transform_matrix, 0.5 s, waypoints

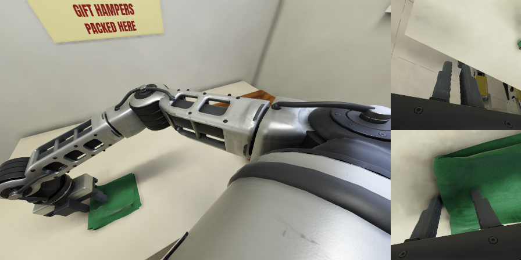R 403 94 18, -3 -10 -99, -26 -96 11, 45. L 328 314 203, -1 0 -100, -3 -100 0, 14. Base. Head -43 46. Camera 99 -55 471, 51 -48 -72, -68 -73 0
right matrix: 0.965 -0.262 -0.034 0.403 -0.264 -0.959 -0.102 0.094 -0.006 0.107 -0.994 0.018; gripper: 0.045
left matrix: 0.999 -0.031 -0.005 0.328 -0.031 -0.999 0.004 0.314 -0.005 -0.004 -1.000 0.203; gripper: 0.014
base: 0.000 0.000 0.000
head: -0.751 0.798

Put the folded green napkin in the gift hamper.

right matrix: 0.964 -0.262 -0.033 0.403 -0.264 -0.959 -0.101 0.094 -0.005 0.106 -0.994 0.010
left matrix: 0.999 -0.032 0.001 0.329 -0.032 -0.999 0.004 0.315 0.001 -0.004 -1.000 0.203
base: 0.000 0.000 0.001
head: -0.750 0.798
